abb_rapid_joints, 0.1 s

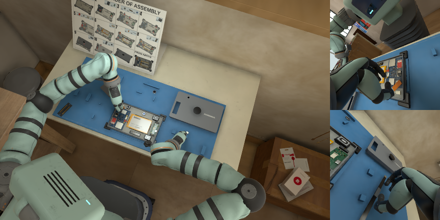R joints 99 69 -93 138 86 -109 148, 446 -203 31, 2 -9 -100, 94 -33 5, 14, tips 14 21 91, 15 59 92, 6 36 62. L joints 75 37 -41 79 152 -128 -36, 498 87 56, 3 -4 -100, 74 67 0, 7, tips 14 -26 90, 15 -53 92, 5 -36 62. Torso joints 196. Base. Camera 197 -206 996, 35 10 -93, 36 -93 3
T_ROB_R: MoveAbsJ [99.0,69.4,-93.2,137.7,85.7,-109.1,148.1], vmax, fine, tool0;
T_ROB_R: g_MoveTo 14.2;
T_ROB_R: Set_thumb [14.3,20.7,90.6];
T_ROB_R: Set_index [14.6,58.5,91.7];
T_ROB_R: Set_middle [5.6,36.4,62.2];
T_ROB_L: MoveAbsJ [75.0,37.3,-41.4,78.8,151.6,-128.1,-36.1], vmax, fine, tool0;
T_ROB_L: g_MoveTo 6.5;
T_ROB_L: Set_thumb [14.3,-25.7,90.4];
T_ROB_L: Set_index [14.8,-53.1,91.6];
T_ROB_L: Set_middle [5.1,-36.5,62.2];
Set_torso [196.2];
Set_base [0.0,0.0,0.0];

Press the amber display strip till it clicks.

T_ROB_R: g_MoveTo 14.3;
T_ROB_R: Set_thumb [14.4,20.6,90.6];
T_ROB_R: Set_index [14.6,58.6,91.6];
T_ROB_R: Set_middle [5.5,36.4,61.7];
T_ROB_L: MoveAbsJ [79.5,34.7,-47.3,72.7,161.5,-139.4,-44.0], vmax, fine, tool0;
T_ROB_L: g_MoveTo 6.4;
T_ROB_L: Set_thumb [14.2,-26.2,89.7];
T_ROB_L: Set_index [14.2,-52.9,91.6];
T_ROB_L: Set_middle [5.1,-36.5,62.3];
Set_base [0.2,0.0,0.0];
